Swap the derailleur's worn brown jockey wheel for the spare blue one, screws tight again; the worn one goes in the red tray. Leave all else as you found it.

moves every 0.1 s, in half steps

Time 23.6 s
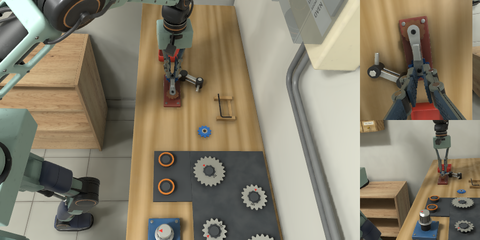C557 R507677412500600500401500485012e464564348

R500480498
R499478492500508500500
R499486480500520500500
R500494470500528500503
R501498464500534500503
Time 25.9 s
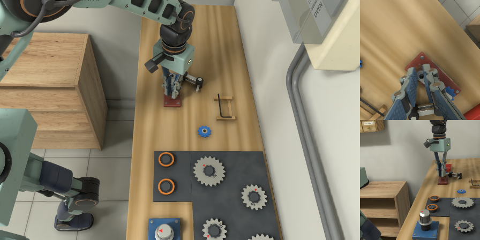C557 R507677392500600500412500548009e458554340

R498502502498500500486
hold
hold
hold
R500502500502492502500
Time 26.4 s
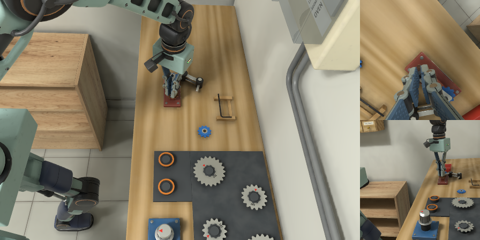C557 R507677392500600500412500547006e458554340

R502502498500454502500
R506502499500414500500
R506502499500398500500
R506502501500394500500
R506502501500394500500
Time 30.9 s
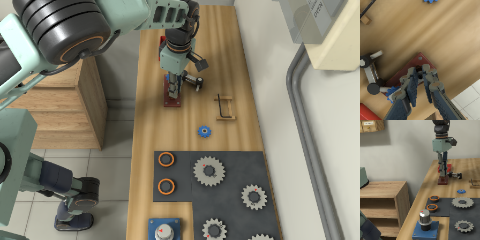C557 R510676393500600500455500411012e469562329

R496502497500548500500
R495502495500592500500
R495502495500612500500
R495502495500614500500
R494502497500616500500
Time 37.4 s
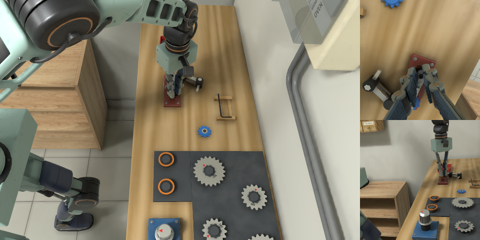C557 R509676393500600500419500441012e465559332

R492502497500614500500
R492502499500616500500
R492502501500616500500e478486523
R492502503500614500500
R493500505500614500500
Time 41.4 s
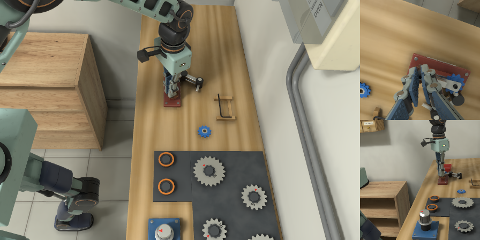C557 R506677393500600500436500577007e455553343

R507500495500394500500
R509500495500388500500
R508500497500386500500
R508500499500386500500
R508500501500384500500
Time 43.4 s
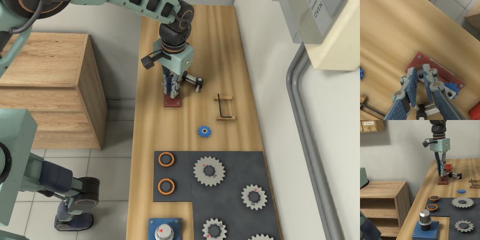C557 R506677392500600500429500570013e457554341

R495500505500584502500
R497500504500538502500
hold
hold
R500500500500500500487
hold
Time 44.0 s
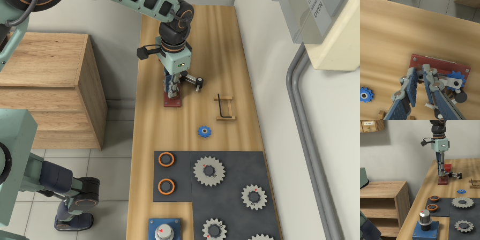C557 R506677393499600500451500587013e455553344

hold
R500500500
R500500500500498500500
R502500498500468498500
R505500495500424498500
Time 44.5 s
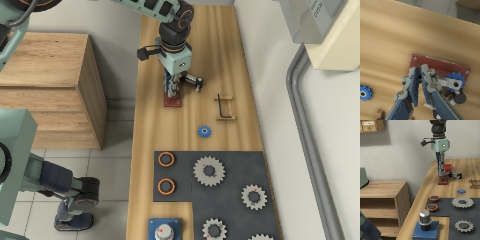C557 R506677393500600500443500582007e455553344

R507500495500396500500e525508467
R507500495498386500500
R508500497500386500500
R508500497500386500500
R508500499500386500500
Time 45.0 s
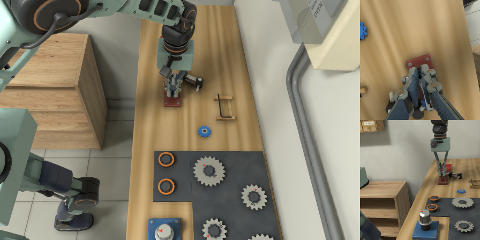C557 R508677392500600500400500491007e462556335

R508502501500386498500
R508502503500386500500
R506502503500386500510
R504502503500416500506
R502502500500462500500e512512488
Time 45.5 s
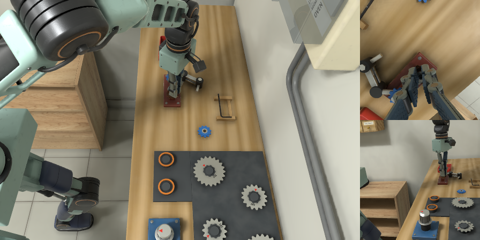C557 R510676393500600500453500412012e468562329

hold
hold
R498502500500530500500
R496502497500576500500
R495502495500608500500
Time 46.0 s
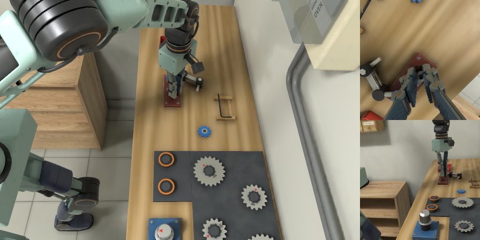C557 R509676393500600500434500425013e467561330

R493502495500614500500
R492500497500616500500
R492500499500614500500
R492500501500614500500
R492500503500614500500
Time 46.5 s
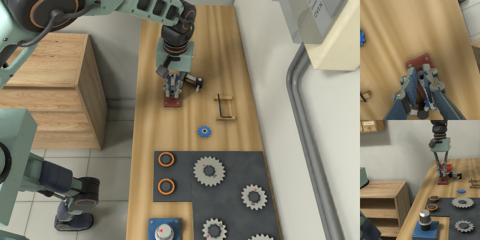C557 R507677392500600500403500523013e460555337

R491500505500616500500
R495500507500614500487
R497500506500584500500
R499500504500536500500
R500500500500508500500
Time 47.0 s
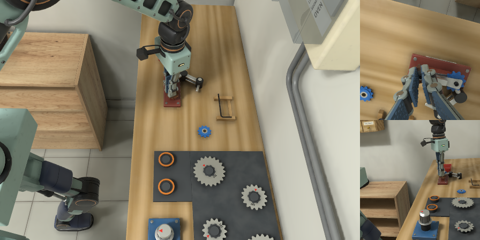C557 R506677393500600500450500587007e455553344

hold
R502500498500470500500
R505500495500422500500
R507500495500394500500
R507500495500388500500
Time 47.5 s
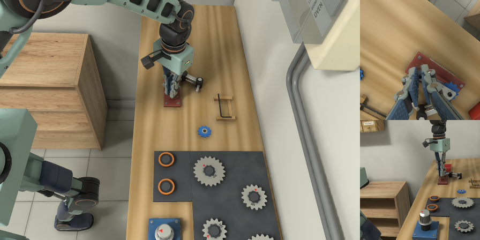C557 R506677392500600500422500562007e458554340

R509500495498386500500e527516466
R508500497498386500500
R508500499500386500500
R508500501500386500500
R508500501500386500500
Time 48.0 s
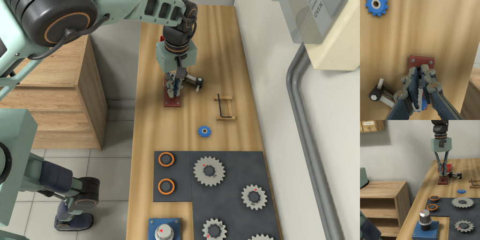C557 R509676392500600500413500451007e465559332

R506502503500386500510
R504502503500416500506
R502500500500462500500
hold
hold
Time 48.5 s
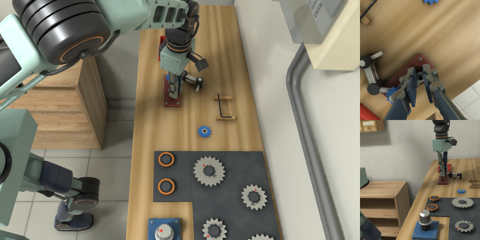C557 R510676393500600500456500410013e469562329

R498502500500532500500
R496502497500578500500
R495502495500606500500
R493500495500612500500
R492500497500614500500
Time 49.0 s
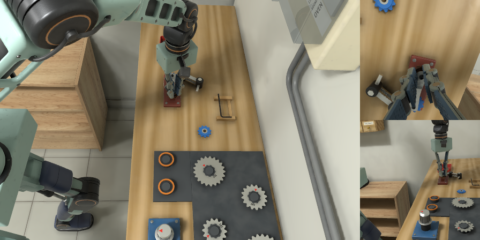C557 R509676392500600500408500460013e464558333

R492500499500614500500
R492500501500614500500
R492500503500614500500
R493500505500614500500
R495500505500614500487
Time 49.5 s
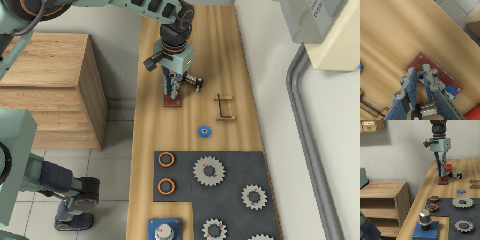C557 R506677392500600500421500562013e457554341

R495500505500584500500
R497500504500538500500
hold
hold
R502500498500468500500e510502485
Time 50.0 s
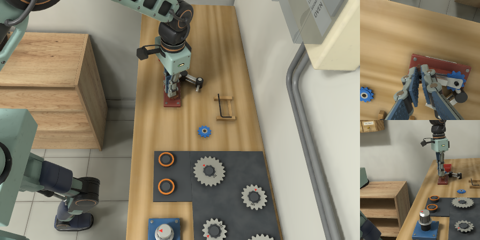C557 R506677393500600500451500587007e455553344

R505500495500422500500
R507500495500396500500
R507500495500388500500
R508500497500386500500
R508500497500384500500
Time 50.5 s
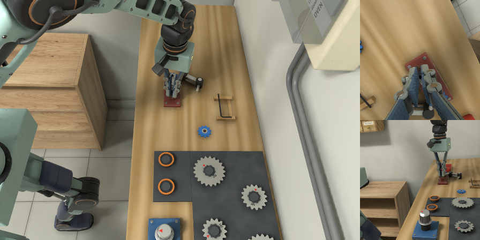C557 R507677392500600500401500514007e461556337

R508500499500384498500
R508500501500386498500
R508500503500386500500
R506500503500386500510
R504500503500416500506
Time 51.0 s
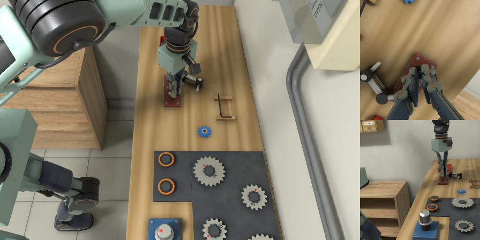C557 R510676393500600500441500419010e467561330

R500500502500462500500
R498502500500516500500e500500500
R496500497500564500500
R497500495500590500500
R494500497500594500500
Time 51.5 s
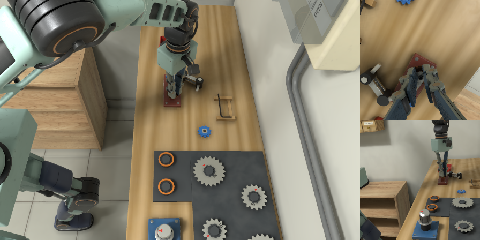C557 R509676392500600500424500435013e466560331

R494500499500594500500
R494500499500596500487
R496500499500570500500
R498500498500530500500
R500500500
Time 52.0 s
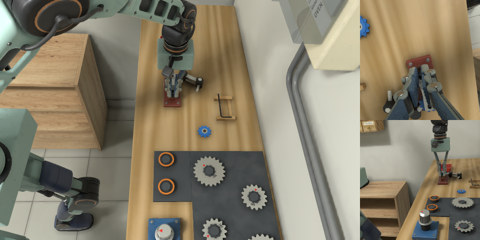C557 R508677392500600500400500496007e462556336

hold
R502500500500476500500
R504500501500438500500
R504500501500438500500
R502500500500472500500
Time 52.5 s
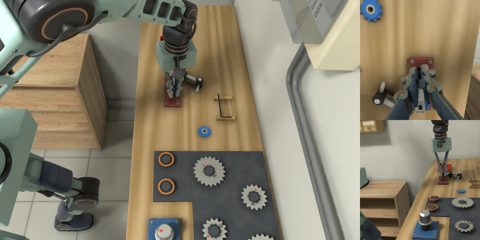C557 R509677392500600500406500466007e464558334

hold
hold
R502500500500454500500
R506500503500410500500
R504498503500414500500
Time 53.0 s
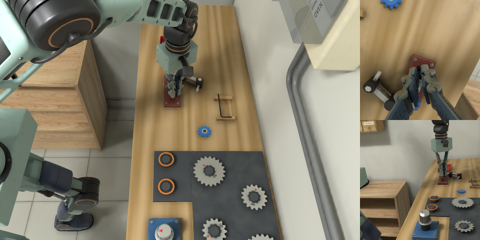C557 R509676393500600500424500435007e466560332

R502498502500440500500
R500496500500470500500
R500496498500490500500
hold
hold
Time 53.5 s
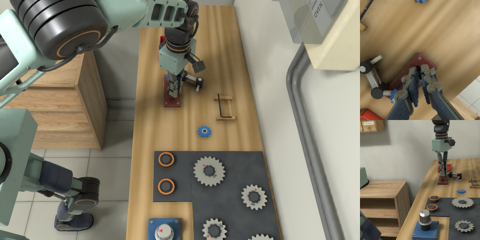C557 R510676393500600500446500416007e468561330

R500498498500492500500
R500500500500484500510
R500500498500488500506
hold
hold
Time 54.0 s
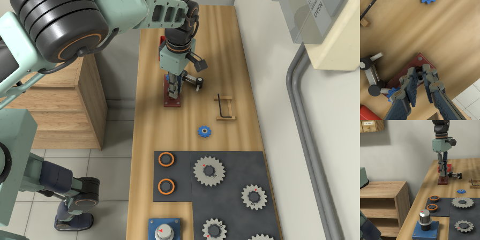C557 R510676393500600500453500412013e468562329

R498502502500508500500e505504497
R498500500500540500500e497496504
R497500495500574500500
R494500497500588500500
R494500497500592500500
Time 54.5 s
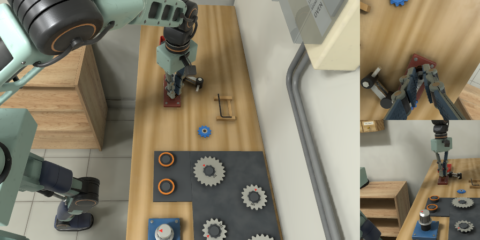C557 R509676392500600500419500442013e466559331

R494500497500592500500
R494500499500586500493
R498500500500552500493
R500500500500520500487
hold
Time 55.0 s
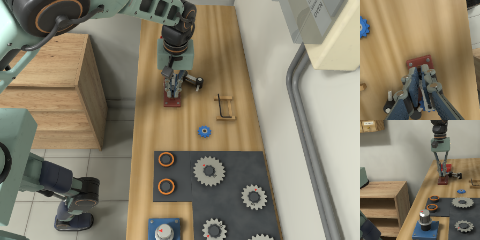C557 R508677392500600500400500497007e462556336

hold
hold
hold
hold
R502500500500492500500
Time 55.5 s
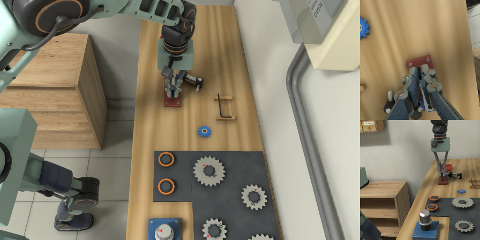C557 R508677392500600500400500497007e462556336

R504500501500460500500
R506500501500434500500
R504500501500450500500
hold
hold
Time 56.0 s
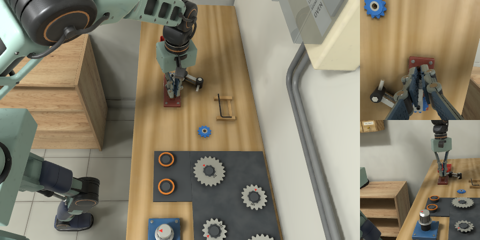C557 R509677392500600500407500463007e464558333

R500500500500500500500
R500500500500492500500
R502500500500454500500
R506500503500416500500
R504500503500418500500
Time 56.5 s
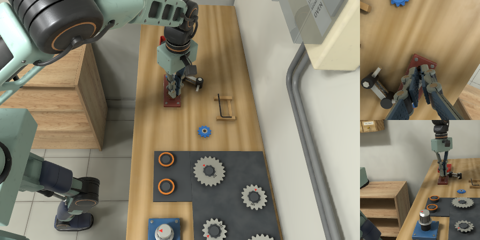C557 R509676392500600499424500435007e466560331

R502498502502440500500
R500498502500468500500
R500498500
hold
hold
hold
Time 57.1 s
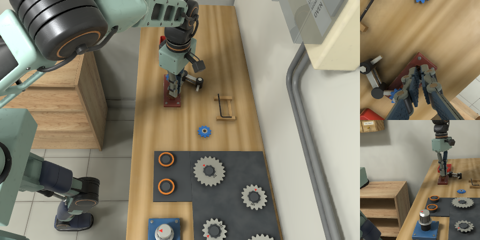C557 R510676393500600500445500416007e468561330

R500496498
R500494500
R500496500500498500500
R502498500500496500500
R506500501500494500500
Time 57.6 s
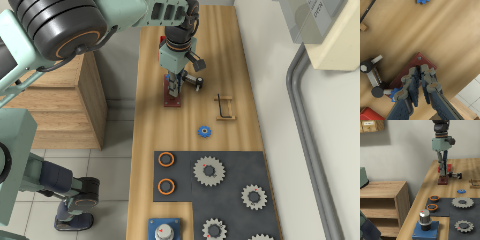C557 R510675393500600500447500415007e468561329

R506500501500490500500
R506500501500488500500
R508500501500490500500
R506502503500492500500
R504500503500494500500
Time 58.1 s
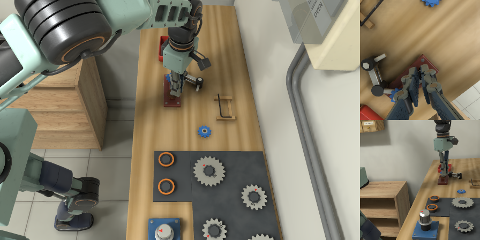C557 R512675393500600500455500411007e469562329

R502498500500496500500
R500500500
hold
hold
R508500503500494500500
R518500505500488500500
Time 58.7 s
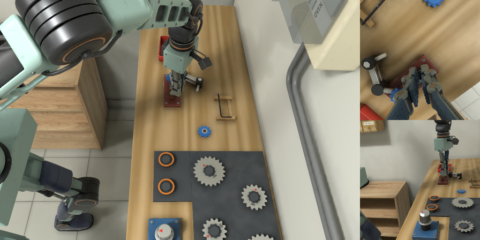C557 R512675393500600500457500409007e469563329

R523500509502484500500
R525502512502480500500
R524502514500478500500
R524504518500480500500
R523504520500480498500
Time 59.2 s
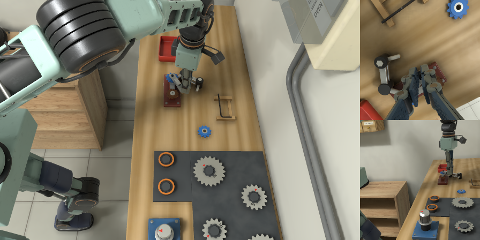C557 R519676397500600500474500403007e473569331

R521504519500480498500
R518502517500482500500
R512502514500486500500
R507500509500492498500
hold
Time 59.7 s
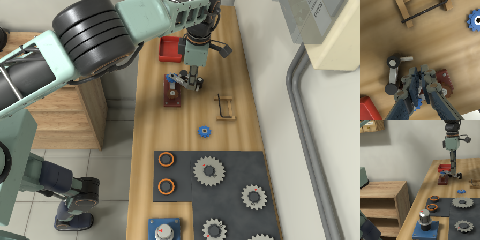C557 R523677401500600500489500401007e475574334

hold
hold
R500502498500500502500
hold
R502504500
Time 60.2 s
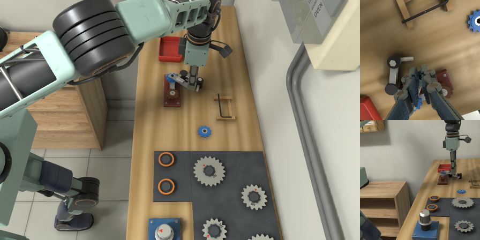C557 R523677401500600500489500401007e476574334

R502504502
R500504500
R500500500
hold
hold
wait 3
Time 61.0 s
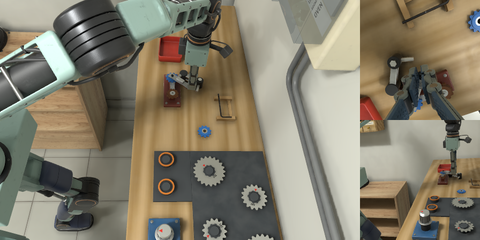C557 R523677401500600500489500401007e476574334

R500500500500500500510
R500500500500500500506
hold
hold
R500498500
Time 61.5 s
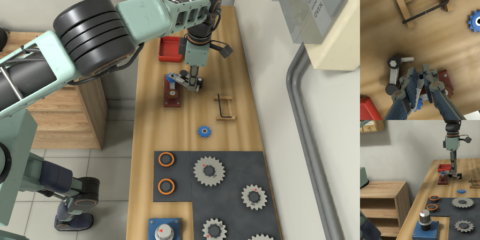C557 R523677401500600500489500401013e476574334

R498486500
R498474500501500496504
R490474497500498488500
R479482493499496478512
R468494487497496463500
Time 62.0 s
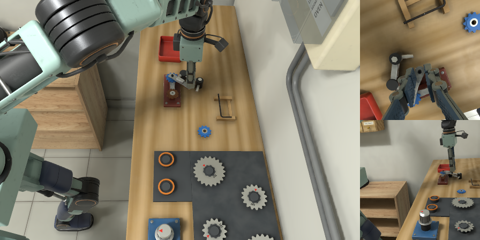C557 R521672400509600500490501400023e471566333

R460502484497494453513
R454504483498492447500
R454502483498492447513
R452504483497494449500e419456557
R454504485497494451509e443480554
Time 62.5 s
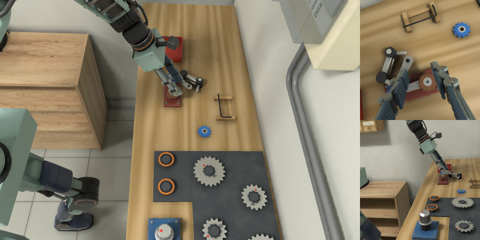C557 R508673396554584500498501400044e448547343

R463502489498494457500
R471500492499496465503
R481502495500498476500
R488502498500498486500
R494500499
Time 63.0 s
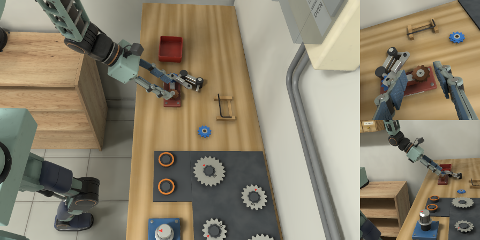C557 R501673394575567502503500400053e443548352

R498500500500500498500
hold
hold
R510506501
R520514503
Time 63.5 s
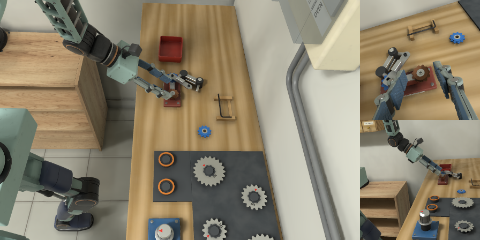C557 R501674394576565502503500400053e444549353

R522518503
R518518503
R512516500
R508514499
R504510501
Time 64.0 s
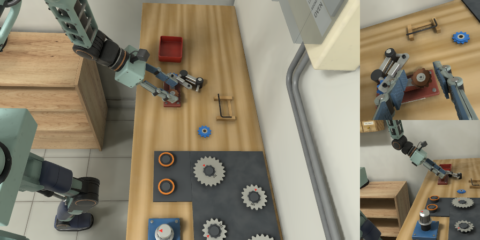C557 R505678394576565502503500400053e448553355

hold
hold
R498498500500500500460
R498500500500500500460
R500500500500500500460
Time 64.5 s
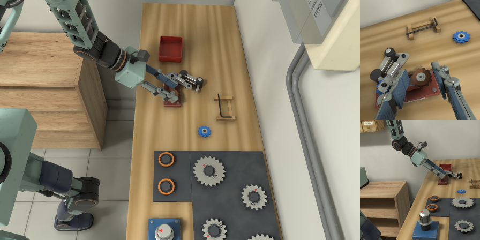C557 R505679394576565502503500400041e448553355

R500500500500500500460
R500500500500500500490
R500500500500500500490
R500500500500500500490
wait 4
R500490500
R500480500
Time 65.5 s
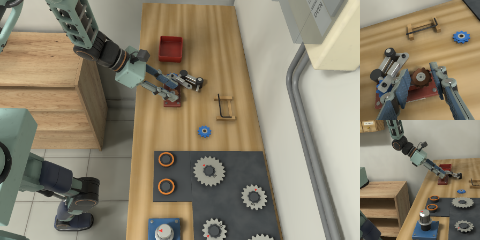C557 R505678395576565502503500400039e448553355

R500470500
R500464502
R500454516
R498450538
R496468570500502502500
